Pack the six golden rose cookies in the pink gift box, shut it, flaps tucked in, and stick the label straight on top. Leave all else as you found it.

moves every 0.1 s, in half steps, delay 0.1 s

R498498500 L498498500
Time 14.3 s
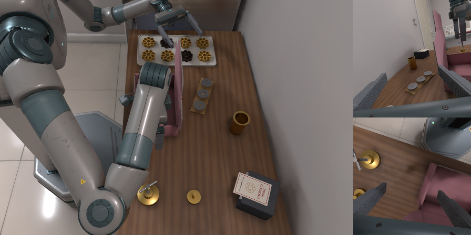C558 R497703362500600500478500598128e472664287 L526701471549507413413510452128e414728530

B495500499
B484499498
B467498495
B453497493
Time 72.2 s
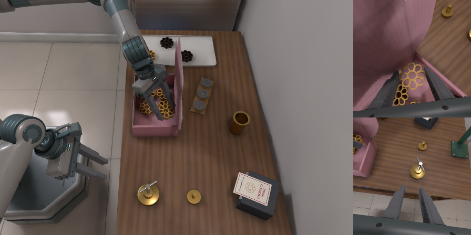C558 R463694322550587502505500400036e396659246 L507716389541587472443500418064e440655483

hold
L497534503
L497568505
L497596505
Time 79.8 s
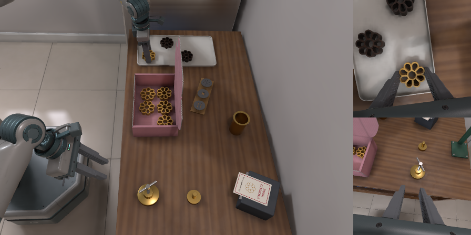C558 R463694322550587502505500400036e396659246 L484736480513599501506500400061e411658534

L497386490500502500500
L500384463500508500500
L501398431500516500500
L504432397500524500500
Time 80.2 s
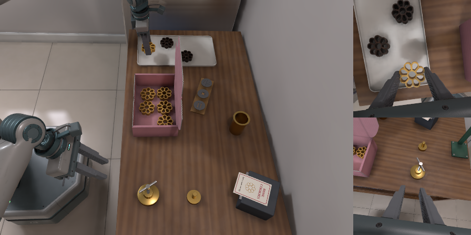C558 R463694322550587502505500400036e396659246 L484721479514599501505500400061e411651534

L506462376500528500500
L505484363500532500500
L506492359500532500500e565490413
L505496357500534500500
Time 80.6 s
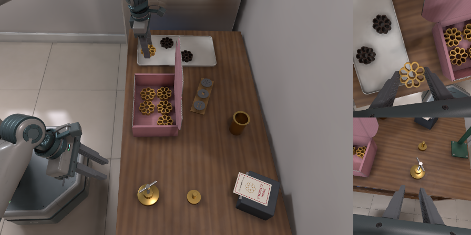C558 R463694322550587502505500400036e396659246 L485713462514599499491500400061e418647525

L505498357500534500500
L505498355500534500500
L505498355498534501500
L505500357498532501500
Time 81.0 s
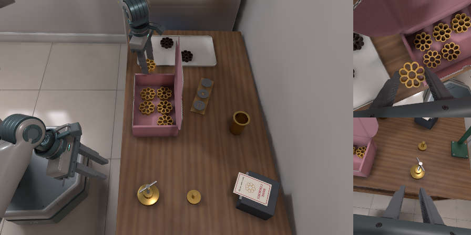C558 R463694322550587502505500400036e396659246 L487713440513599497474501404061e428646511

L505500357498532499500
L503500358499532498500
L503498358499534498500
L504502360499532498500
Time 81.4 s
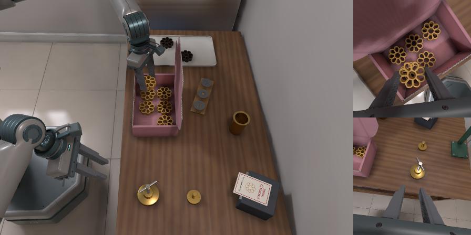C558 R463694322550587502505500400036e396659246 L488713417512599494457500410061e436647494

L505508363500528500500
L505518384498520501500
L502524410
L499522446498506499500
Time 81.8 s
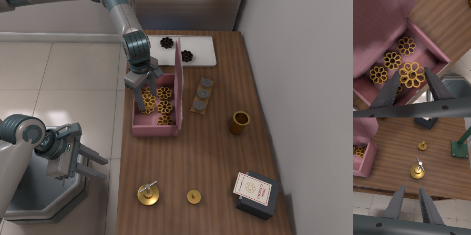C558 R463694322550587502505500400036e396659246 L489714396511599493444500417061e441648476

hold
hold
L500498500499500498500
L498498501
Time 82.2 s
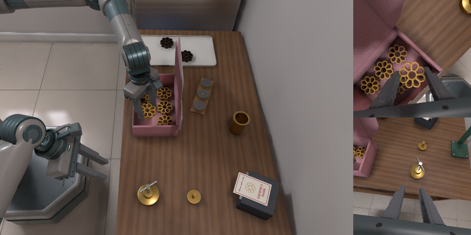C558 R463694322550587503505500400036e397659246 L489717389511599492442500419061e442650470

hold
L498504501
L497532503
L497566503
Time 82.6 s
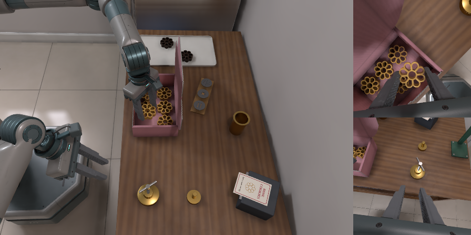C558 R463694322550587503505500400036e397659246 L489717389511599492442500419061e442650470

L495592504
L497598503
L496580501e499544496
R499498504500498500500 L496556501
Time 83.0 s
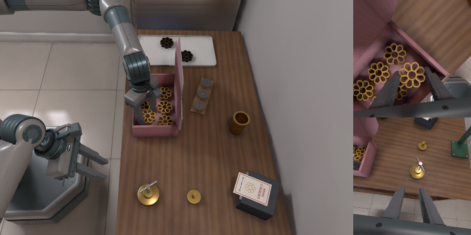C558 R463694322550587503505500400036e397659246 L489729389511599492442500419061e442656470

R510494507499492502500 L496532501
R523488514497482503500 L498518501
R541482522493470506500
R554478528491462507500 L499504502499500498508
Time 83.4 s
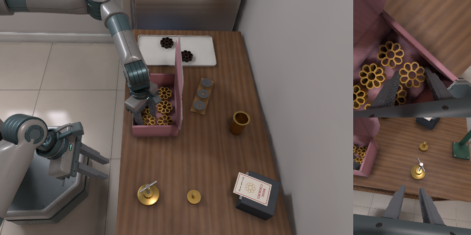C558 R464693322549587504508500400036e397659246 L489736389511599492442500419061e442660470

R563476530490456509500 L499500502
R566474533490452509500 L497494503
R567472533490452507500 L499470502
R568472533491452507500 L499438502
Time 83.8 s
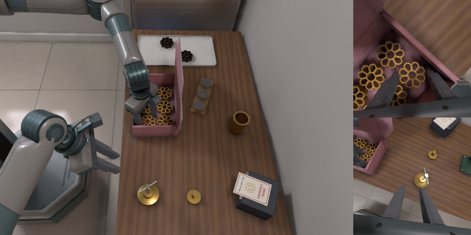C558 R473690326544590510530496405036e404658251 L489737389512599492442500419069e442660470

R566474533491452507500 L499400502
R565472531491452507500 L497374505500502500497
R565474531490452507500 L497366526500510500500
R565474531490452507500 L498372552501522502497
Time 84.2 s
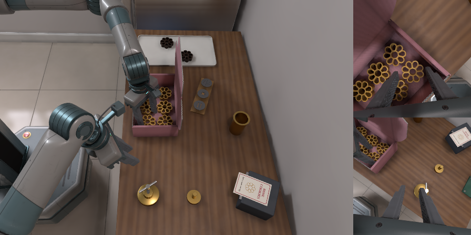C558 R484687331536592516553494416036e413657258 L489726389512599492442500419066e442654471

R565474531490452507500 L499384584501536502500
R566472533490452507500 L500396602501546502497
R565474531490452507500 L499404613500550500500
R566472533490452507500 L499408615500552500497
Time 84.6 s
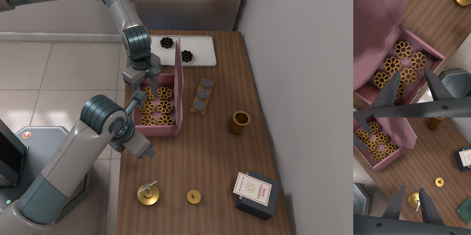C558 R494683336527594519573493432036e422654267 L489707399510599490430500429060e440644480

R562476534490452507500 L499410615500552500500
R561476541490452507500 L499412615501552502497
R557480548490452507500 L502414618501552502500
R556482557490452507500 L512416617500552500497
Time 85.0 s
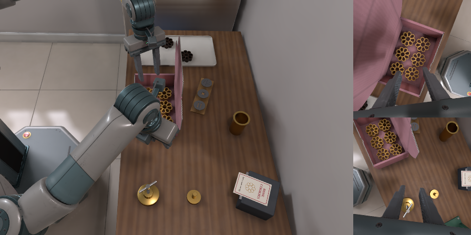C558 R505679341517596520589494454036e432650280 L490693416508599488413500450054e435639493

R551486571490452507500 L533424615500550500500
R547490584490452507500 L558434610500548500497
R538498604490452507500 L587454596500542500500
R531504616490454507500 L607476578500534500497
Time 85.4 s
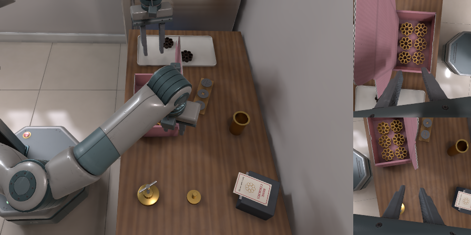C558 R513677350508598519598496478036e441644297 L494681434504599486403500475048e431635501

R521506612491460505500 L606492557500526500500
R514506594493468504500 L591500541502518499497
R507502560496480501500 L559502525
L530500510503506497497
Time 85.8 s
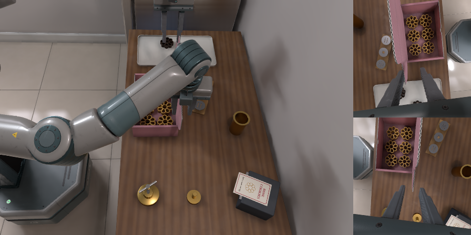C558 R518678367500599515600500501036e446639319 L510679445500599485400499492042e435633491

hold
hold
hold
hold
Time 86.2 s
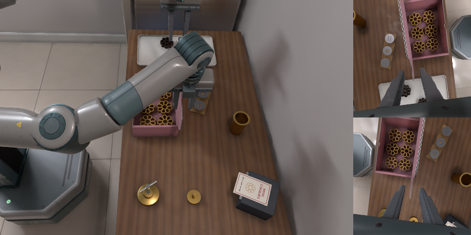C558 R519678371499599514600500506036e447638324 L514679446501599486400500494039e436633487

R497520503500500500497 L499520496500498500497
R495540505 L498540492
R496558507500500500497 L497560490500500500497
R496560507 L497562490500500500500
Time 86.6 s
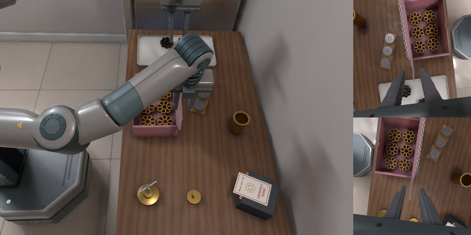C558 R519681372499599514600500506033e447640324 L514681446501599486400500494036e436634487

R497544505500500500497 L496546495500500500497
L497524497
R496506501500500500497 L495508497500500500497
R496500501
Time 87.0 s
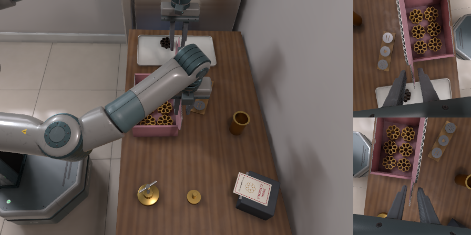C558 R519689372499599514600500506027e448645322 L514689445501599486400500494030e437639489

R496500501500500500497 L496498499500500500497
hold
R496498501499500498497 L498498501500500500497
hold
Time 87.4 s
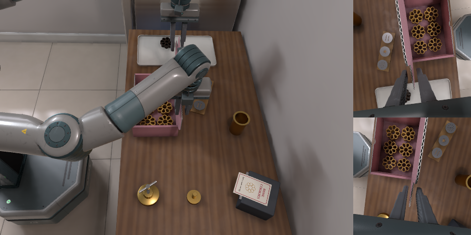C558 R519689372499599514600500506021e448645322 L514689444501599486400500494024e437639488

R496496499500500500497 L496498499500500500497
hold
R496498499500500500497 L496498499500500500497
hold
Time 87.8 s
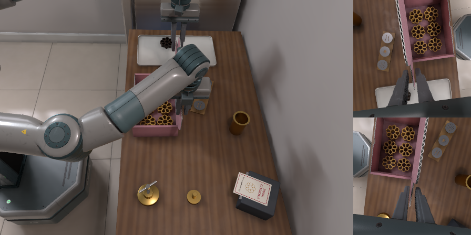C558 R518689372499599514600500506015e448645322 L514689444501599486400500494018e437639488

R498498501500500500497 L498498499499500498497
hold
R496498501500500500497 L498498501500500500497
L496498501500500500500
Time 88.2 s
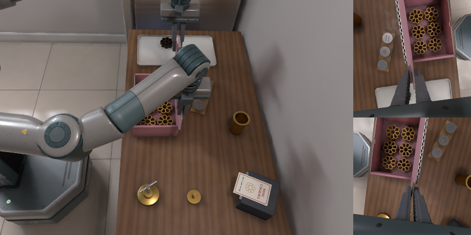C558 R519689373499599514600500506007e448645322 L514689444501599486400500494012e437639489

L496498501500500500497
L496498499
hold
L496498499500498500500
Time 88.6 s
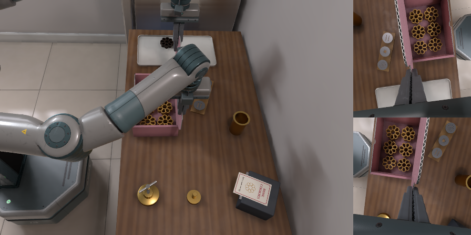C558 R518689373499599514600500506002e448645322 L514689444501599486400500494002e437639489

R496498499500508500500 L494498500500490500500
R494498500500520500500 L491498498502480499500
R490498501498532501500 L489498497502468499500
R486500502498542499500 L487498497502458499500
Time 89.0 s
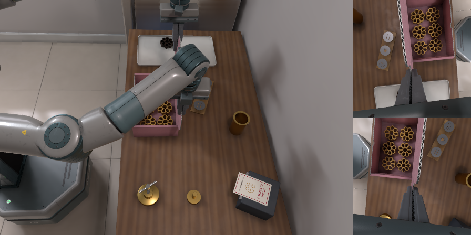C558 R518689373500599514600500501002e448645322 L514689444502599486401500488002e437639489

R484500502498548499500 L486498496502452501500
R482500503496552499500 L484500496504450501500
R482500503496552499500 L484500494504448501500
R480500504496552499500 L483500492504448499500
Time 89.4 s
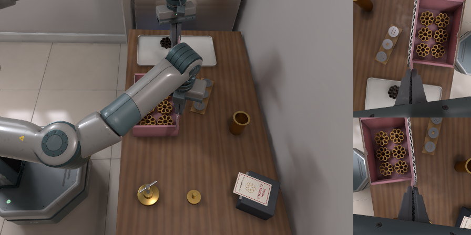C558 R517689373503599513598500479002e447646318 L512689444504599487405500468002e435639493

R481502505496552499500 L481500493504448499500
R479502506496552499500 L481502491504448499500
R479502508498552499500 L481502491504448499500e497490503
R479504508497552497500 L480502489503448497500
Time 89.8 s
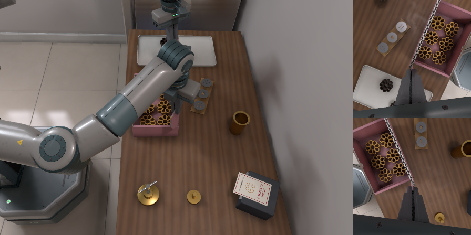C558 R514689373507599509587498451002e446647315 L510690443509599491420502440002e434638496

R477504508499552496500 L480504489503448497500
R477504508499552496500 L478504488503448495500
R478506510499552496500 L478506488503448495500
R476506511501552496500 L478506488500448494500
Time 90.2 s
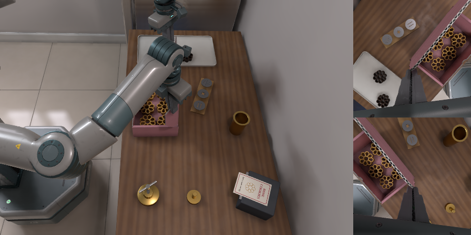C558 R511689374512599507570496429002e446648312 L507690442513599495439504421002e433636498

R474508511502550493500 L475508486498448494500
R474510511504550491500 L475510486498450492500
R472510512506550490500 L473510485497450490500
R472512512506550490500 L473512485495452489500
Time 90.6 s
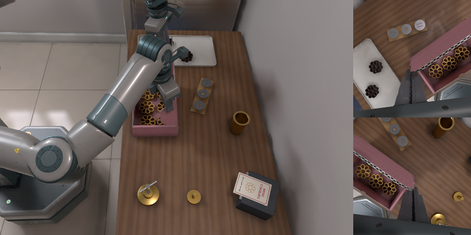C558 R508690376517598504551495414002e445649310 L505690440518598498460505408002e432635501

R470514513507548488500 L473514485494452485500
R468516511510546485500 L471516485491454484500
R466518512512544482500 L468518484490456480500
R465522510515542479500 L467522485490458478500
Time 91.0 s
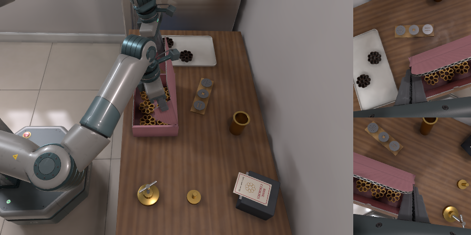C558 R504691377528596502524496403002e444651306 L500692438528596501488504401002e430635504

R463526508513536473500 L463526488490464472500
R460532507513528465500 L459532489492472465500
R457538504509518460500 L458538491494482458500
R459544501508510456500 L457544494498490455500
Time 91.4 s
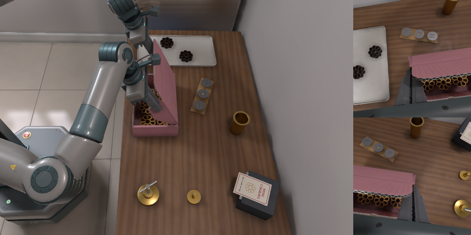C558 R499695378544590502504500400002e443656301 L495695437544590503508500400002e428637509

R461546501506504455500 L459546495500496454500e491540526
R463548500505500453500 L462548496501500454500e495546518
R465550500503498451500 L464550498503502453500e498554515
R466550499501498452500 L466550497503502453500e502564508
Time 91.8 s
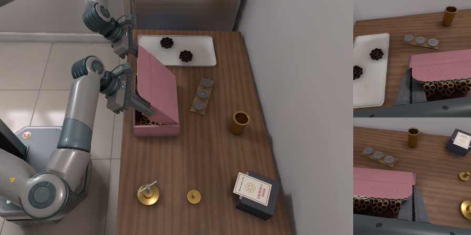C558 R493701378566575504502503400002e439664294 L490702436566575505510497401002e425642515

R471544500501498458500 L470544498503502460500
R475534501501498466500 L476534496503502466500
R484520501500498479500 L484522496
hold
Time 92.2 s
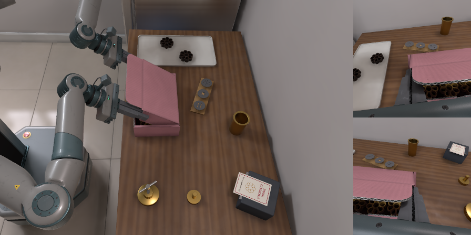C558 R489708378581559505504503400002e436675291 L486708436581558505509497400002e426652515

R494502502
hold
hold
hold
L497500497500500500514
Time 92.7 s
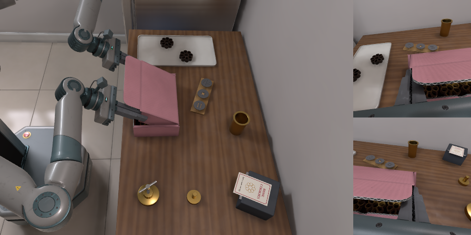C558 R488709378583556505504503400002e436677290 L485709436583556505509497400002e426654515

hold
hold
L498498501
L485488500
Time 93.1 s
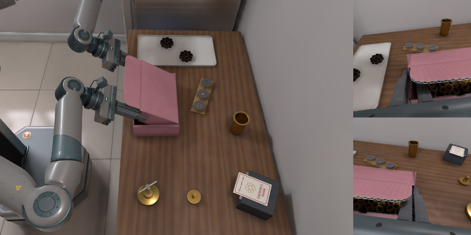C558 R488709378583556505504503400002e436677290 L485709435583556505509497400016e426654514

L462474498
L439458497e500476500
L422446497e501466498
L427450512
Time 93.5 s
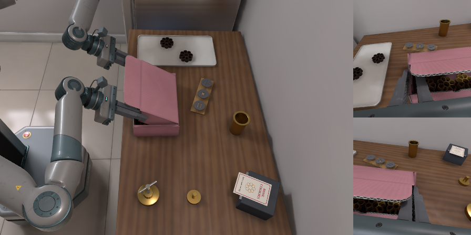C558 R488709378582556505504503400002e436677291 L480706435583556505508497400016e426653515

L445462541500500500500
L475472565500500500504
L507466577
L541454565497502503509e438466574
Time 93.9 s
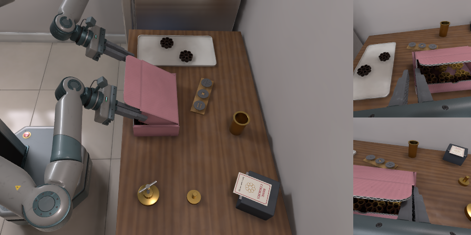C558 R488709378582556505504503400002e436676291 L472700441583556505508497400016e423649519

L569444539494508510500e445452557
L593446507490512515519e464456535
L608458478485516519500e486468510
L612484454483518519525e512486482
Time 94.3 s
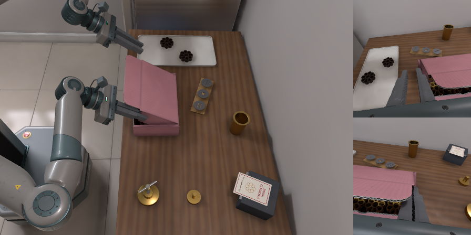C558 R488709378582556505504502400002e436677291 L482693447580560500505494400035e415643529

L608518434485518519500
L599544418486516516511
L593562409488516516500
L587570405488514516511
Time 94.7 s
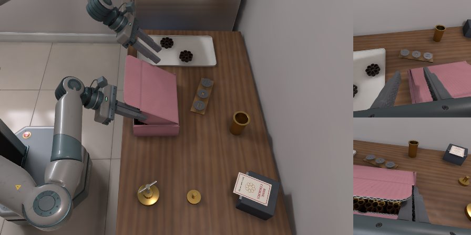C558 R488709378582556505504502400002e436677291 L499695438573568489497486401058e418642525

L585574405487514514500e560540417
L583574404487514514511e557542413
L583574404487514514500
L581576404489514513510
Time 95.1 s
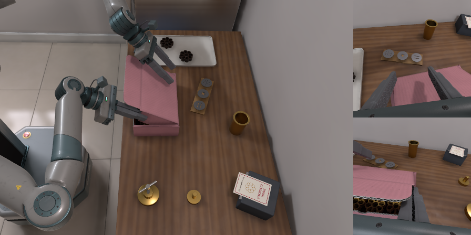C558 R488709378583556505504502400002e436677291 L513706423566573479491480402080e427648513

L579580403489514513500
R498498501502500499514 L557582415491512511500
L524580437
R485490500 L498566463e513540465
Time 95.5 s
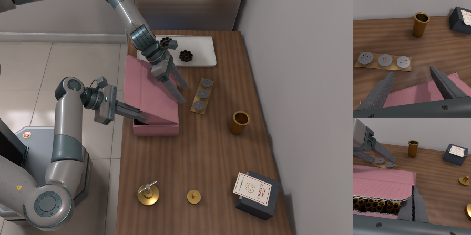C558 R488709378583556505504503400015e436677291 L525718410558576471486473405090e434655499

R462472498 L487544483
R437456497500500500497e505468505
R418444496e514438506
R414440512499498502497e527410528 L495506497500500500500
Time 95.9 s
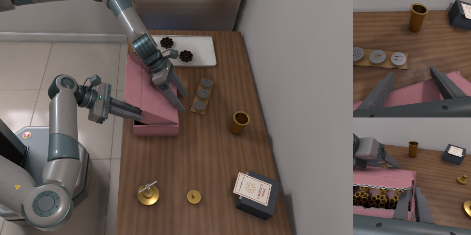C558 R484706378583556505504503400013e436675291 L524724407557576469486472405090e436659495

R422444539497492505500e534386548 L497506497
R428448570496488507497e542368575 Le502512493
R432448592494484510500e538348597
R439446594494484510497e529354596
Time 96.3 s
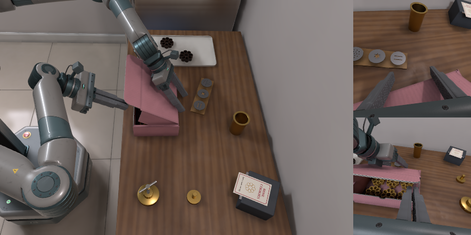C558 R471697384581558508508502400004e441661296 L524724406556577469485473405090e436659495

R451442583494486508500e518380580
R475444559496490507500 L496502499
R505450534
R523464516
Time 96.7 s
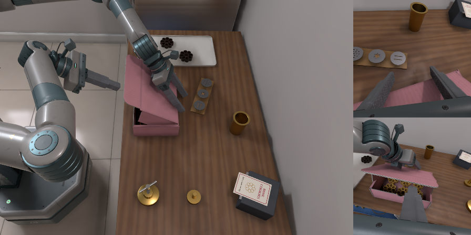C558 R464688396578561512515500401000e445640310 L524724406557577469486472405090e436660495

hold
hold
hold
hold
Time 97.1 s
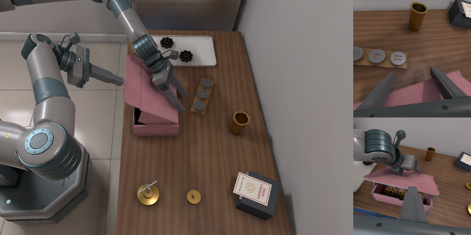C558 R468685397577562513516500401000e444637310 L524724406557577469486472405090e436660495

hold
R507504502
R514514506
R506532507
R491550505
R480562502501498498500e507546510
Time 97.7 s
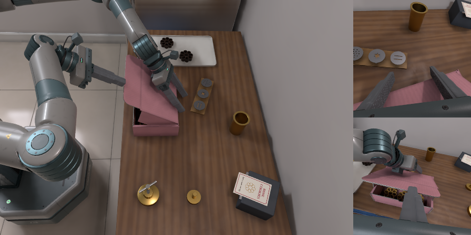C558 R469687398577562513516500401000e444639310 L524724406557577469486473405090e436660495

R484572501501498496500e507554510
R496576501e505554505
R507578502
R521576502 L490504494499500498500
